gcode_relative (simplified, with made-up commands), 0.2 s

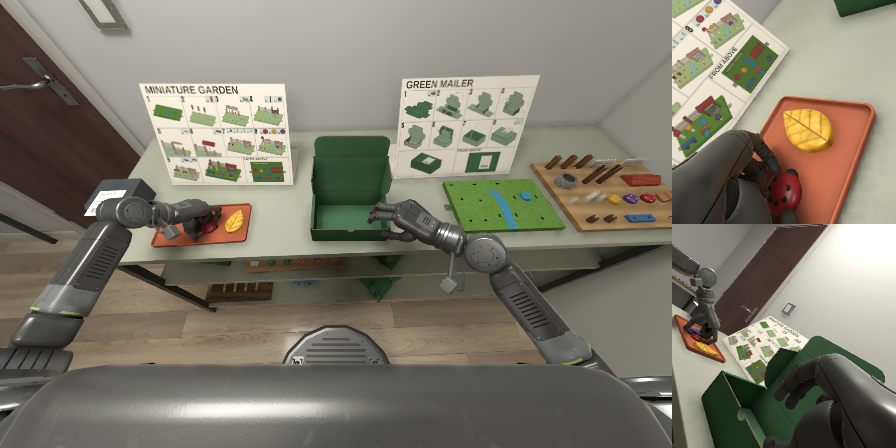R 375 -107 919, 39 55 -74, 42 61 67, 36, tips 14 21 124, 24 73 126, 6 72 125, -10 40 66, -22 39 60. L 443 386 800, 0 0 -100, -87 50 0, 23, tips 16 -20 106, 17 -73 107, 6 -44 65, -9 -41 59, -21 -40 53. Base. Head 0 55. Camera 76 0 1383, 55 0 -84, 0 -100 0

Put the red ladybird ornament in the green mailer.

T1 G91 G1 X0.0 Y0.0 Z0.0 A0.0 B0.0 C0.0 S36.7
T2 G91 G1 X-0.3 Y-0.6 Z8.9 A0.0 B0.0 C0.0 S8.3
T2 M100 (middle) 0.0 -1.0 -0.5
T2 M100 (ring) -1.0 -0.7 -0.7
